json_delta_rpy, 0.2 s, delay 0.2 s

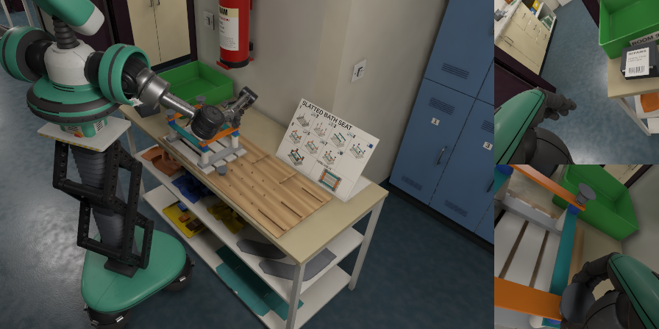R 437 -418 175, -1 -1 -100, 69 72 -2, 28, tips 15 25 123, 24 68 124, 6 67 124, -10 40 59, -21 40 53. L 328 378 331, 0 0 -100, -100 -1 0, 96, tips 15 12 123, 21 -106 124, 4 -106 125, -13 -107 122, -28 -104 102. Base. Camera -978 -984 1220, 72 26 -65, 35 -94 2

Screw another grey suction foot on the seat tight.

{"right": {"rotation": {"roll": -0.1, "pitch": 0.2, "yaw": -18.6}, "grip": 0.14, "ring": {"ring_x": 0.1, "ring_y": 0.7, "ring_z": -1.5}, "little": {"little_x": -0.4, "little_y": 1.2, "little_z": -1.2}}}
